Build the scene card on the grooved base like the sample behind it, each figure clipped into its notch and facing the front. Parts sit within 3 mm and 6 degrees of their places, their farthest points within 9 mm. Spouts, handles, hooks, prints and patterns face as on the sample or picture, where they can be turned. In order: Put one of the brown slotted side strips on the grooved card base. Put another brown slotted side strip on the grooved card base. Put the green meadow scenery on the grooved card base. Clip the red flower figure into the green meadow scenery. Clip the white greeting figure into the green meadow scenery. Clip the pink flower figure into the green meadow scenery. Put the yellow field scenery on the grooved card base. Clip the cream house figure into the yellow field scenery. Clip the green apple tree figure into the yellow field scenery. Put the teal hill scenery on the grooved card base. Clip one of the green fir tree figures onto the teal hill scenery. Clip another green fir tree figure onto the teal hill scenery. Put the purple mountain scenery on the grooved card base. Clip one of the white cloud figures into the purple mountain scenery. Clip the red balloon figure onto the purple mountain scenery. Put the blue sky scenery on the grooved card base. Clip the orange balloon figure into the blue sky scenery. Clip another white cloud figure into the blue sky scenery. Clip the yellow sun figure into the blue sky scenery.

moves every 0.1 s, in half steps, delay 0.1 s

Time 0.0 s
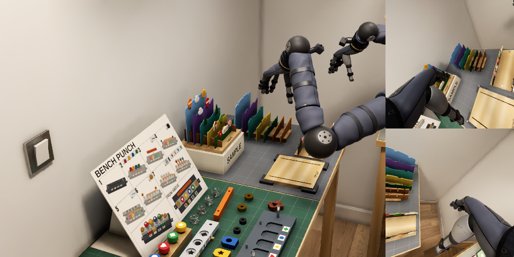C525 R645669724500600500455500589096t515488623i521606624m504606625r487607622l472604602e731641725 L569657644500600500545500411096t515512623i521394624m504394625r487393622l472396602e586662565

hold
R500496500 L500496500
R500486500e500486500 L500486500e500486500
R500472500e500472500 L500472500e500472500
R503460499e500462500 L503460499e500460500
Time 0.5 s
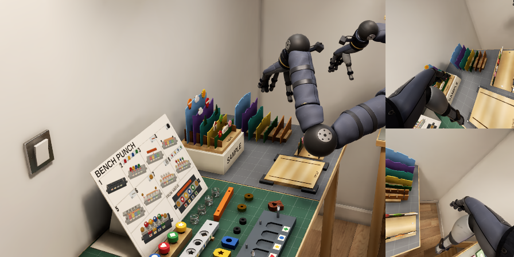C525 R644667724500600500455500589096t515488623i521606624m504606625r487607622l472604602e731640725 L569654645500600500545500411096t515512623i521394624m504394625r487393622l472396602e586661564

R503450499e500454500 L503450499e498452499
R502450501e500454500 L502450501e498452499
R500458500e500458500 L500458500e500458500
R500460500e500458500 L500458500e500458500
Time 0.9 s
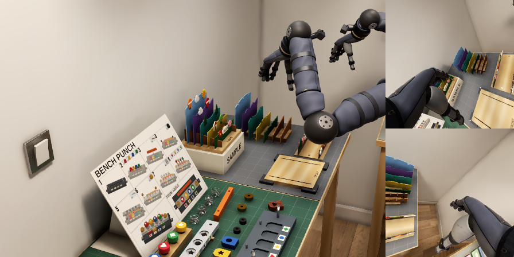C525 R645656724500600500455500589096t515488623i521606624m504606625r487607622l472604602e731630725 L570644644500600500545500411096t515512623i521394624m504394625r487393622l472396602e585651564

R500458500e500458500 L500458500e500458500
R500460500e500460500 L500460500e500460500
R500462500e500462500 L500462500e500462500
R500462500e500464500 L500462500e500464500
